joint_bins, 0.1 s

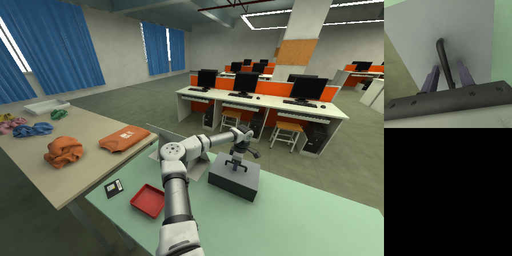R joints -27 93 92 84 87 87 53, 808 -147 118, 1 0 -100, -94 33 -1, 40. Torso joints 655. Base. Camera 259 14 671, 85 14 -51, 16 -99 0

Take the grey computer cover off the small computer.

128 128 128 128 128 128 128 1 128 128 128 128
